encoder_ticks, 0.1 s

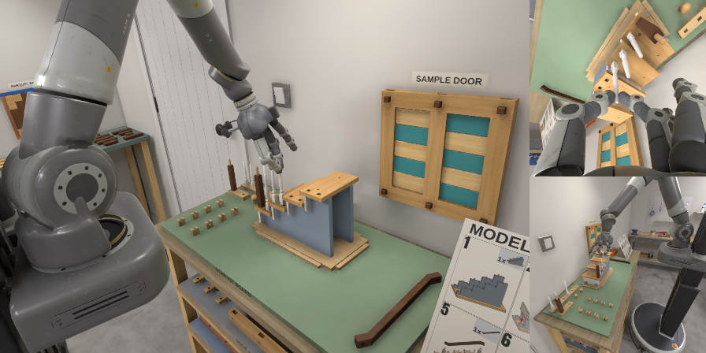R joints -21 26 16 112 -53 48 7, 554 233 277, 30 -18 -94, 68 73 8, 2, tips 0 -15 175, 30 99 175, 0 10 177, -30 95 176. Torso joints 881. Base. Camera 93 -557 647, 43 81 -41, 86 -50 -11
1808,2348,2229,3320,1443,2596,2130,2,0,-15,175,30,99,175,0,10,177,-30,95,176,881,0,0,2048

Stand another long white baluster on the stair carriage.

1806,2351,2227,3320,1440,2592,2135,0,0,-5,171,30,99,175,0,-7,170,-30,95,176,881,0,0,2048
